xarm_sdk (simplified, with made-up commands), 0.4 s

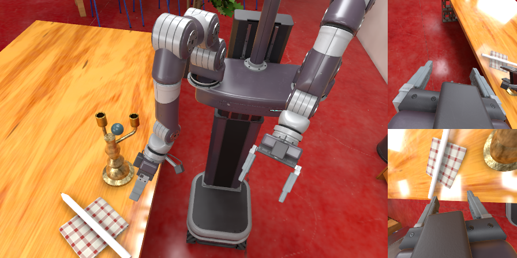R 447 -359 111, 46 -35 -82, -88 -5 -47, 70. L 506 -18 304, 69 -33 -65, -42 -91 0, 94. Camera 873 -183 871, -68 -3 -73, -10 99 6
right.set_servo_cartesian([447.4, -359.0, 110.9, -149.9, -19.2, -97.5])
right.set_gripper_position(633)
left.set_servo_cartesian([506.1, -17.8, 304.3, 180.0, -49.8, -25.1])
left.set_gripper_position(846)

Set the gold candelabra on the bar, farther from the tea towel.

right.set_servo_cartesian([396.3, -361.0, 104.7, -153.9, -34.8, -100.6])
left.set_servo_cartesian([506.1, -18.0, 304.3, 180.0, -49.8, -25.2])
left.set_gripper_position(850)
